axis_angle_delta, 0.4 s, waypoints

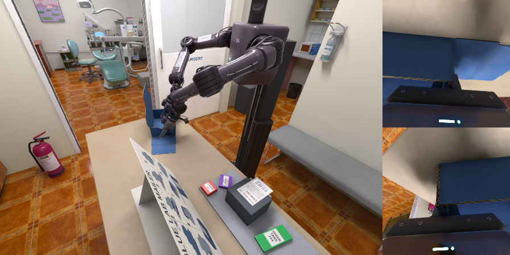R 537 -117 22, 52 0 -86, 0 100 1, 12. L 536 90 19, 51 -1 -86, 0 100 -1, 14. Base. Camera 479 922 635, -12 -81 -57, -99 13 2

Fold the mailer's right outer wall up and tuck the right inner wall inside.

right position: 0.3 -0.1 -0.8; rotation: -0.28 -0.95 -0.17 1.0; gripper: 0.0
left position: -0.1 0.3 -0.8; rotation: 0.80 0.60 0.08 0.4; gripper: 2.1
base: 0.0 0.0 0.0
